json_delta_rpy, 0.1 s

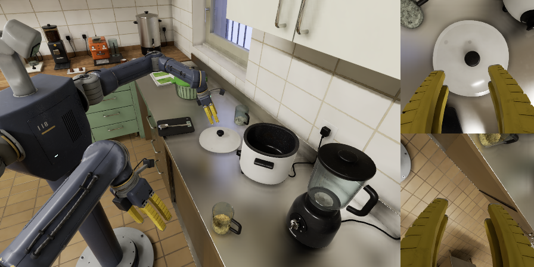R 538 -179 232, 34 4 -94, 93 -18 33, 63. L 556 515 142, 38 6 -92, 31 -95 6, 68. Camera 759 -474 802, -22 76 -61, 96 28 0

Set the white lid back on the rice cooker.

{"right": {"position": {"x": 0.0, "y": -0.1, "z": 0.0}}, "left": {"position": {"x": 9.4, "y": -1.2, "z": -9.8}, "rotation": {"roll": 0.6, "pitch": -0.2, "yaw": 0.2}, "grip": 0.61}}
